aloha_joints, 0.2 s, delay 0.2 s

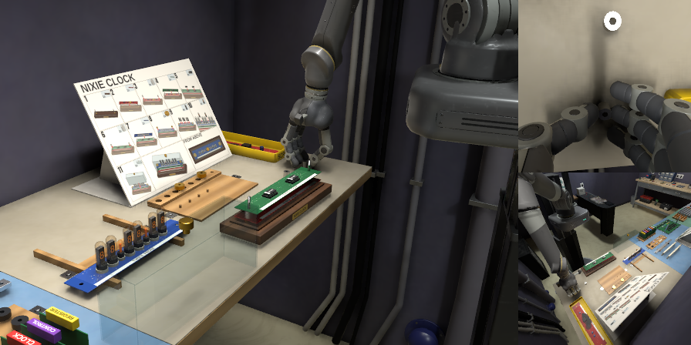R joints 52 52 10 113 -29 14 -10, 432 -332 26, 10 -3 -99, 96 -25 10, 13, tips 0 -19 176, 30 15 177, 0 17 179, -30 15 178. Torso joints 890. Base. Camera 135 1078 541, 27 -89 -36, -95 -30 3
[0.916, 0.904, 0.183, 1.966, -0.510, 0.244, -0.182, 0.08, 0.000, -0.019, 0.176, 0.030, 0.015, 0.177, 0.000, 0.017, 0.179, -0.030, 0.015, 0.178, 0.890, 0.000, 0.000, 0.000]

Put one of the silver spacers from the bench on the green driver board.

[0.891, 0.784, 0.192, 2.080, -0.488, 0.247, -0.157, 0.00, 0.000, -0.016, 0.175, 0.030, 0.015, 0.177, 0.000, 0.013, 0.178, -0.030, 0.015, 0.177, 0.890, 0.000, 0.000, 0.000]
